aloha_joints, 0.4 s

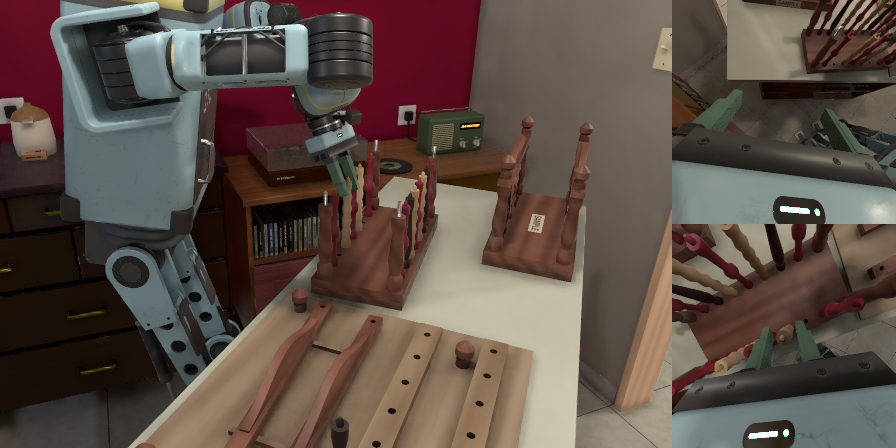R joints 107 20 -113 123 -111 89 -38, 370 -107 170, 34 -25 -91, -59 -81 0, 32. L joints 127 104 -110 137 96 -60 -7, 339 351 297, 49 -42 -76, -64 -77 0, 110. Torso joints 512. Base. Camera 265 -1178 585, 7 90 -42, 100 -7 2
[2.216, 1.809, -1.911, 2.383, 1.674, -1.049, -0.117, 1.00, 1.869, 0.353, -1.965, 2.146, -1.930, 1.547, -0.671, 0.29, 0.512, 0.000, 0.000, 0.000]

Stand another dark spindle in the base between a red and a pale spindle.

[2.215, 1.807, -1.913, 2.382, 1.672, -1.048, -0.117, 1.00, 1.910, 0.379, -1.932, 2.170, -1.881, 1.566, -0.693, 0.29, 0.512, 0.000, 0.000, 0.000]
